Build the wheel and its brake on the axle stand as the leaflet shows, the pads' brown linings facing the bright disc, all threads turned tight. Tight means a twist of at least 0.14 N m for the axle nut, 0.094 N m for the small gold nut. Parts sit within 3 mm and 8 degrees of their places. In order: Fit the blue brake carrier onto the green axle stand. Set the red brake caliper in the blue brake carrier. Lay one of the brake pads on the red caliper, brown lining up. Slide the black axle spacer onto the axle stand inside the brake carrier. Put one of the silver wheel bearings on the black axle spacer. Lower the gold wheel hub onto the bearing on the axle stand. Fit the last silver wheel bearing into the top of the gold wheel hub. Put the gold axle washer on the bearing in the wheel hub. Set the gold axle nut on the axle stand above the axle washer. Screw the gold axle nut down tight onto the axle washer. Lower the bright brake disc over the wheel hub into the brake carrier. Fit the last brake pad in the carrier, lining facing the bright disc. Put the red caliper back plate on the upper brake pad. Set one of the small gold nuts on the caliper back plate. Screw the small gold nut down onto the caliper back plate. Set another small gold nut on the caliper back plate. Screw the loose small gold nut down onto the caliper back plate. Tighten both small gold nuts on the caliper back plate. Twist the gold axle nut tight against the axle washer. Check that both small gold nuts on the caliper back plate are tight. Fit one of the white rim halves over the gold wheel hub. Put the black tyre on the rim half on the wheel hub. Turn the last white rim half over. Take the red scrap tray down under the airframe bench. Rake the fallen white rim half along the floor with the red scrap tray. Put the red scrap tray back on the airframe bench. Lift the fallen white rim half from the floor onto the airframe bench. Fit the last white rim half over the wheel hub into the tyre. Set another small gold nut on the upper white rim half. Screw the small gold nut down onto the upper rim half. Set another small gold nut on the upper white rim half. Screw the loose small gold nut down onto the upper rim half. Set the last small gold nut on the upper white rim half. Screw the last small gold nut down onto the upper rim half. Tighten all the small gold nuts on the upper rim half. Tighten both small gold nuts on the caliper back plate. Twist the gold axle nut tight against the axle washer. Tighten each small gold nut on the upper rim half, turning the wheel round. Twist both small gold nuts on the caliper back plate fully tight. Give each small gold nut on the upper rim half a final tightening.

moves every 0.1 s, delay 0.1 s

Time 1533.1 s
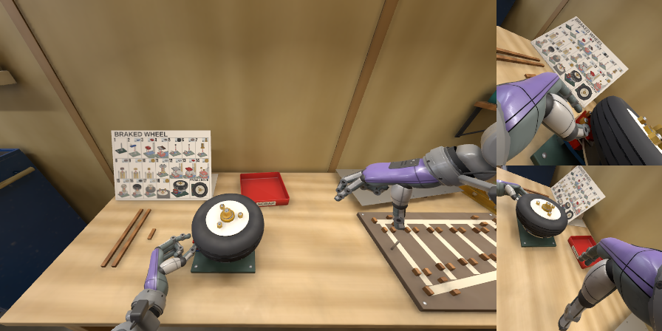C535 R568568314500600500429500571096t515488623i523606624m506606625r490540566e619558245 L460607318564518575576501435013t515473624i515433625m507456574r490460566e415594201 E500534

hold
Lt500498500i500501500
L501501503500502499500t500497499i500503499
L502503506500504499500t501489497i501511497m500500498r500500498
L502503506500504500500t500499500i500499500m499500501r500500501
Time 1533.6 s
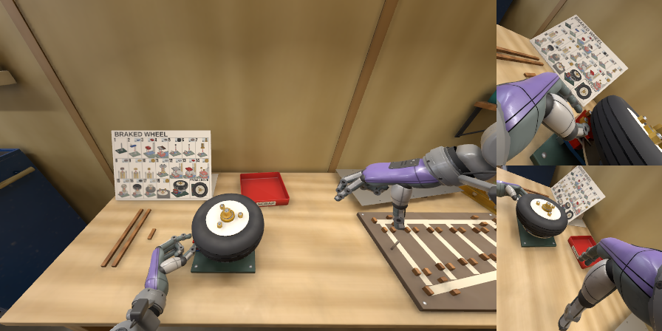C535 R568568314500600500429500571096t515488623i523606624m506606625r490540566e619558245 L461607319566517573574500433010t515470624i516435624m507456574r490460566e415594201 E500534

L502502505t501494499i501505499m500500499r500500499
L503501504500501500500t499505502i499496502m500500501r500500501
L504501503500501500500t500498500i500502500
Lt500505501i499496501
hold
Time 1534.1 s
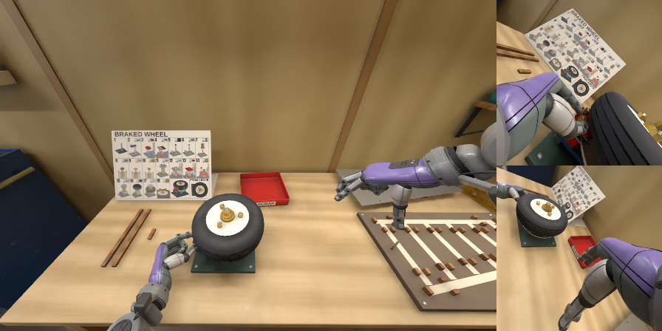C535 R568568314500600500429500571096t515488623i523606624m506606625r490540566e619558245 L462608321568517571572500431005t515467624i516438625m507456574r490460566e414595205 E500534

L500500501t499505501
Lt499502500
L500500500
Lt500496500i500501500
Lt500495500i500504500
Lt500495500
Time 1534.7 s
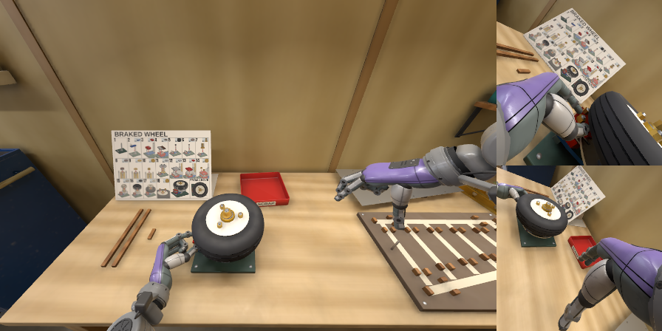C535 R568568314500600500429500571096t515488623i523606624m506606625r490540566e619558245 L462608321568517571572500431011t515471624i515435625m507456574r490460566e413595205 E500534

Lt499495500i500504500
Lt499496500i500504500
Lt499500500i500504501
Lt500498499i500501500
Lt500493498i501505498m500500499r500500499
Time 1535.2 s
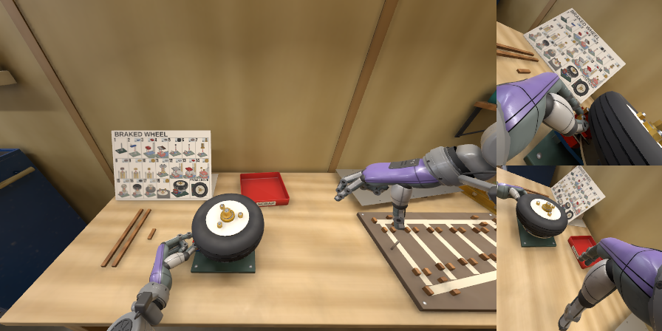C535 R568568314500600500429500571096t515488623i523606624m506606625r490540566e619558245 L462608321568517571572500431003t515466625i516440626m507456574r490460566e413595205 E500534

Lt501487496i502510496m500500497r500500497
Lt501484495i502513495
Lt500489497i501508497m500500497r500500497
Lt500494498i501504498m500500497r500500497
Lm500500497
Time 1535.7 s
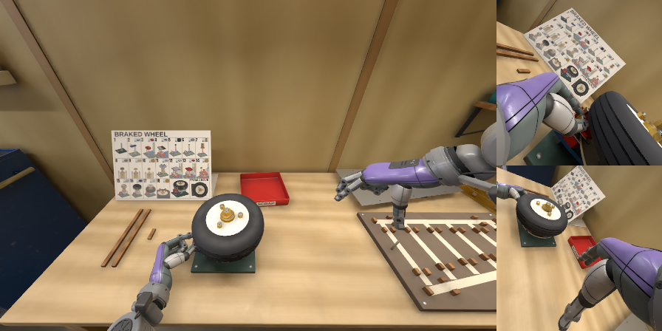C535 R568568314500600500429500571096t515488623i523606624m506606625r490540566e619558245 L463608321568517571572500431001t516465624i516441625m507456570r490460562e413595205 E500534

Lm500500497r500499497
Lm500500497
hold
Lm500500498r500499499
hold
hold
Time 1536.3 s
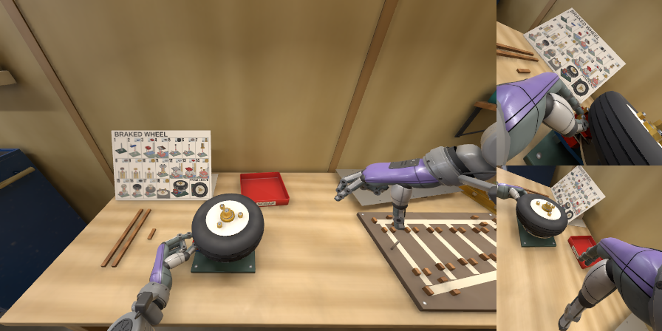C535 R568568314500600500429500571096t515488623i523606624m506606625r490540566e619558245 L463608321568517571572500431002t516465624i516441625m507456565r490458558e413595205 E500534

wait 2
L499500500500501500500t501489497i501509497
L499500500500502500500t501485495i502513496r500499499
L499500501500504500500m500499499
L498500501500506500500t502482494i503516494m500499498r500499498
L498500501500508500500t501485495i502513495
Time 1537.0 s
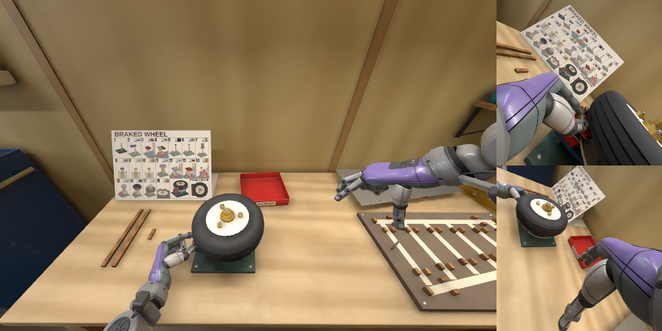C535 R568568314500600500429500571096t515488623i523606624m506606625r490540566e619558245 L462608321571517568569500428001t516465624i516442625m507455564r490457557e412594206 E500534

L498500502500510500500t501482494i502515494
L498500502500512500500t501479492i502518493
L498500502500514500500t502475490i503521491
L498500502500514500500t503472487i505523489
L498499502500514500500t503469486i503526487
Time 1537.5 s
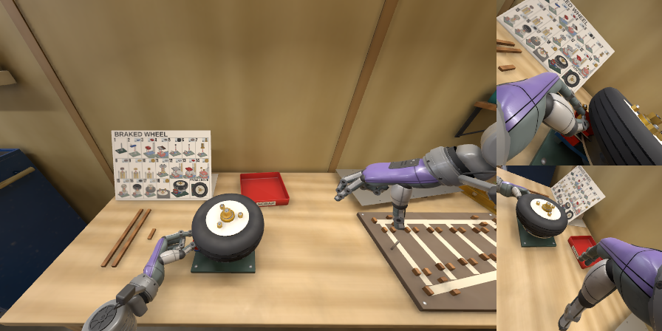C535 R568568314500600500429500571096t515488623i523606624m506606625r490540566e619558245 L462608322584517552553500415000t516465624i522445624m507455563r490457556e404589210 E500534

L496501502500513501500t505469485i500524487
L495505502499513501500i504523488
L496506501499512500500t503472486i505523488
L496505501499511500500
L496505500499507500500
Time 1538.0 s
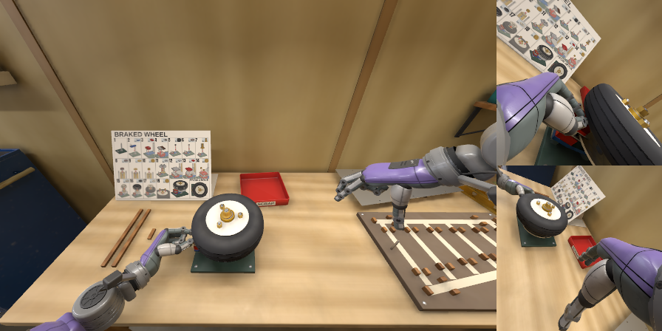C535 R568568314500600500429500571096t515488623i523606624m506606625r490540566e619558245 L462607322593517532532501405000t518461623i517447623m507455563r490457556e400587216 E500534

L497506500
hold
Lt500476488
Lt499477488
Lt498485493i502512494m500500502r500501502
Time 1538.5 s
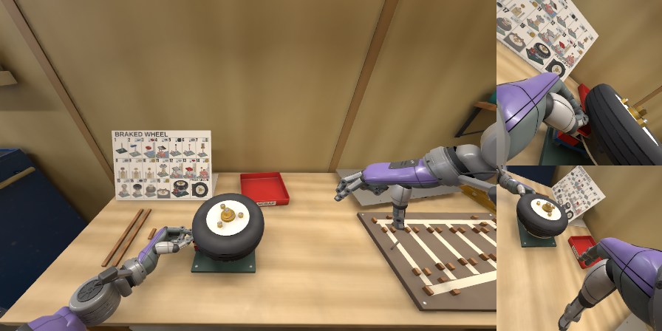C535 R568568314500600500429500571096t515488623i523606624m506606625r490540566e619558245 L461607323595516528528501404000t520458622i517450622m507455563r490457556e399587217 E500534

Lt496501499i499497500m500503505r500501505
Lt495512502i498486503m499501509r500504507
Lt496513502i498485503r500502507
Lt497511502i498482504m500500505r500501505
Li497480505m500500502
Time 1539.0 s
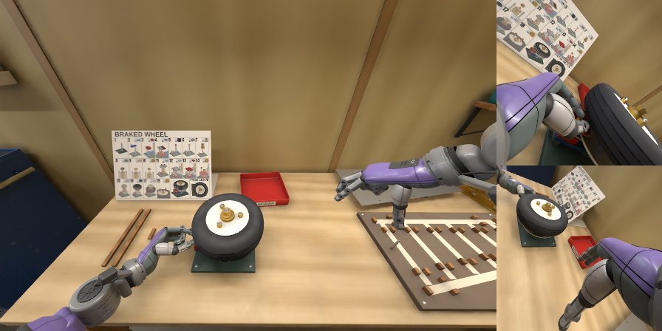C535 R568568314500600500429500571096t515488623i523606624m506606625r490540566e619558245 L462607322595516527528501404003t516469624i518447621m506456572r490460564e399587217 E500534

Lt499502500i496479505m500500502
Li495477505
Li495475505
Li494472505
Li498493501
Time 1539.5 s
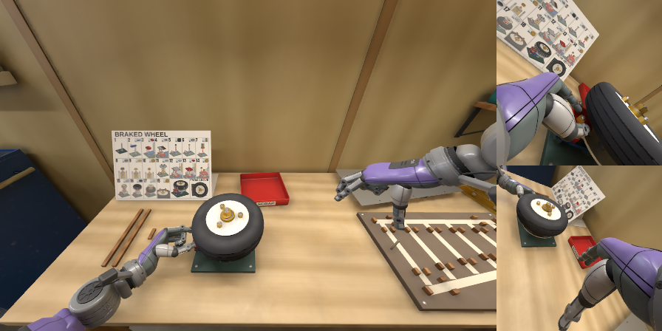C535 R568568314500600500429500571096t515488623i523606624m506606625r490540566e619558245 L462608322595517527528500404016t515473624i514427627m506456574r490460566e400587217 E500534

Li500505499
L500501499500499500500t500498500i501510499
L501501499500494500500t501493499i502515498m500500499
L502501498500487500500t502486497i503519496m500500497r500499498
L502500497500484500500t502480493i504522492m500500497r500500497
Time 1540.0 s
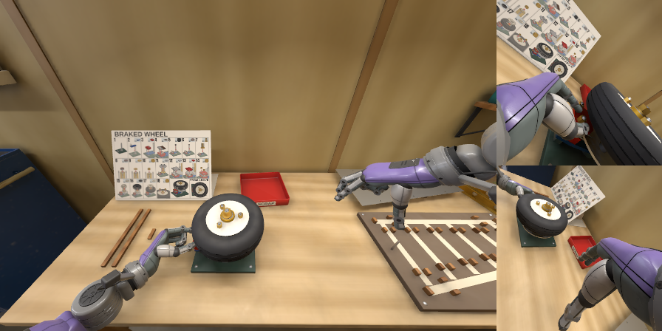C535 R568567314500600500429500571096t515488623i523606624m506606625r490540566e620558245 L462608322593517533533500406008t515469624i515436626m506457574r490460566e400587216 E500534

L501499497500483500500t500503501i499497501m500500501r500500501
L502499498500483500500t499505501i498493502e510506488
L503500498500483500500t500506502i498492502
L503501497500483500500i499497501
L502500497500485500500t500501500i500500499
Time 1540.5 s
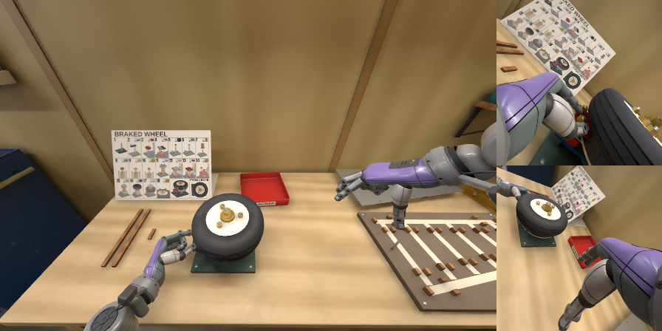C535 R568567314500600500429500571096t515488623i523606624m506606625r490540566e619558245 L462608322579517559560500420011t515471625i515435626m506456574r490460566e405590209 E500534

L501500499500491500500t500499499i500501499
hold
Lt500499500
hold
Lt500498500i500501500
L501500500t500495500i500503501
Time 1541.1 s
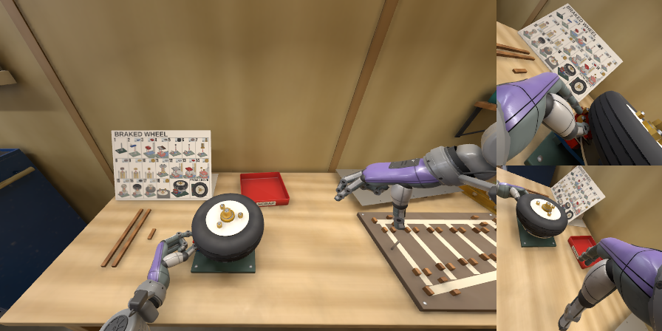C535 R568567314500600500429500571096t515488623i523606624m506606625r490540566e619558245 L462608322572517567568501427009t515470624i515436625m506456574r490460566e410593206 E500534

L502500500t500495500
Lt500495500i501505500
Lt500497500i501507500
Lt500501500i501506500
Lt500495498i501506498
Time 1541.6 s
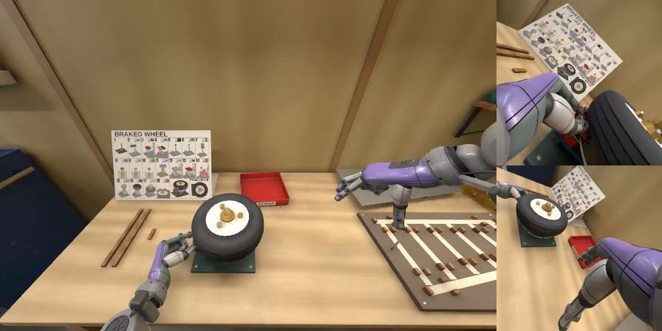C535 R568567314500600500429500571096t515488623i523606624m506606625r490540566e619558245 L463608322572517567568501427003t515466625i516441627m506456574r490460566e410593207 E500534

Lt501488496i502510495m500500497r500500497
Lt501483495i502514494
Lt501485495m500500497r500500497
L500500500m500500497r500500497
Lm500500497r500500497
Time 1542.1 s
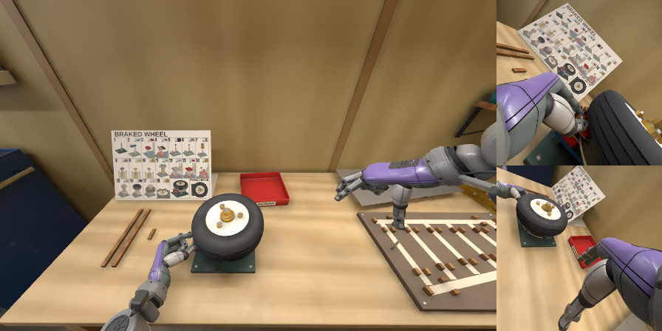C535 R568568314500600500429500571096t515488623i523606624m506606625r490540566e619558245 L463608322572517567568500427001t515464624i516442625m506456571r490460563e410593207 E500534

Lm500500497r500500497
hold
Lm500500497r500499497
hold
Lt502483494i503517493m500500497
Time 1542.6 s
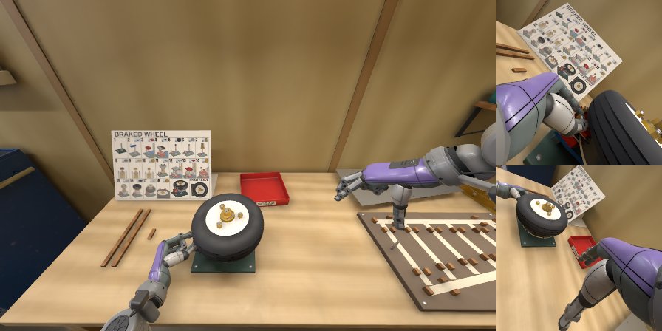C535 R568568314500600500429500571096t515488623i523606624m506606625r490540566e619558245 L463608322572517567568500427001t515464624i516442625m506456566r490459558e411593207 E500534

L500500500500501500500t503474489i505526488r500499499
L500500501500502500500t504471487i506529486m500499498
L499500501500504500500t504470486i506529485r500499499
L499500501500506500500m500499499
L499500501500509500500m500500499
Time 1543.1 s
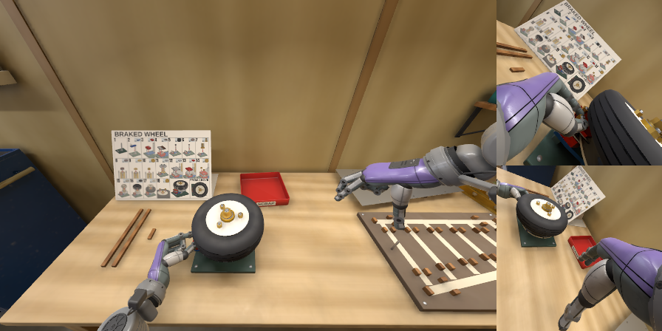C535 R568568314500600500429500571096t515488623i523606624m506606625r490540566e619558245 L463608322575517564565500424000t516464624i516443625m507455564r490458556e409593207 E500534

L499500501500511500500
L499500502500512500500
L499500501500512500500
L499500501500511500500
L499500501500508500500
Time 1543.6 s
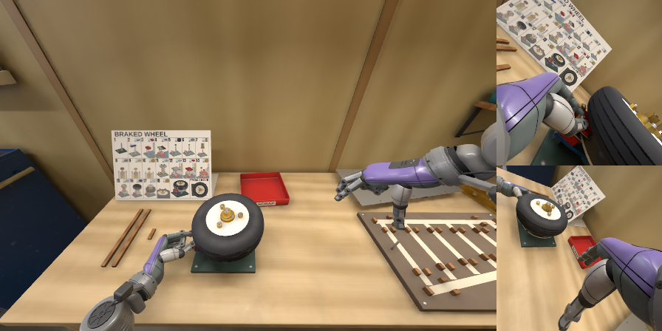C535 R568568314500600500429500571096t515488623i523606624m506606625r490540566e619558245 L463608322586517549550500413001t516464624i516443625m507455563r490457556e403589211 E500534

L500500500500505500500
hold
hold
L500500500500503500500
L499500500500506500500
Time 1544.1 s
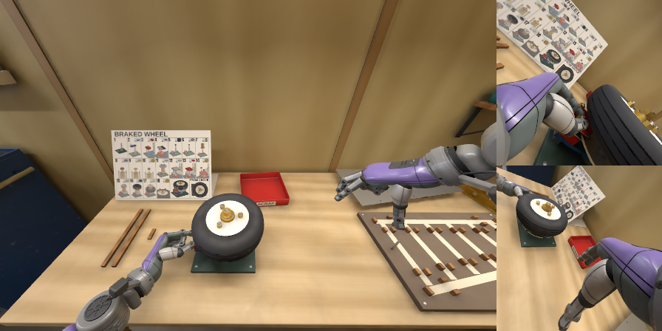C535 R568568314500600500429500571096t515488623i523606624m506606625r490540566e619558245 L463608322588517543544500410000t516464624i516443625m507455563r490457556e402588212 E500534

L499500501500508500500
L500500501500509500500
L500500501500508500500
L500500501500506501500
L500500500
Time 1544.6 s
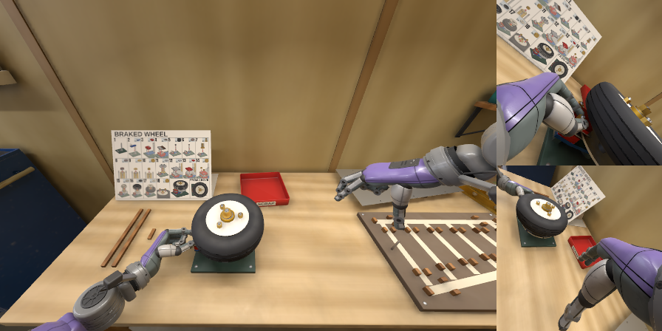C535 R568568314500600500429500571096t515488623i523606624m506606625r490540566e619558245 L462608322593517531532500405001t516464624i516443625m507455563r490457556e401588215 E500534

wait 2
Lt502476490i504522490
Lt500492498i501508498
Lt500501500i499500500
Lt500501500i499499500
L500500500t500501499i500499499
Lt500502499i500499499
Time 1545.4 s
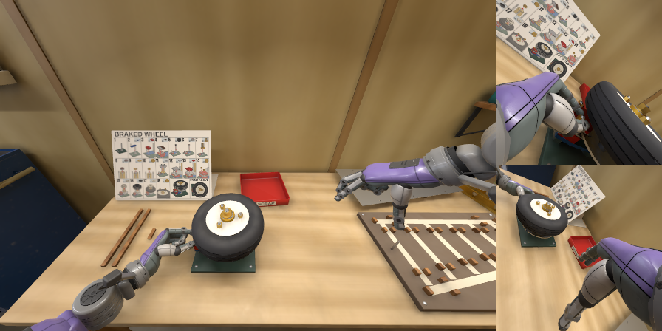C535 R568568314500600500429500571096t515488623i523606624m506606625r490540566e619558245 L462608322594518530530501405004t516466625i516441626m507455563r490457556e400587216 E500534

Lt500506500i500495500m500500502r500501501
Li499493500r500501505
Lt499504500i499495500m500501507r500502506
Lt499501500i499499500m500501504r500502506
Li500501500m500501506r500501505
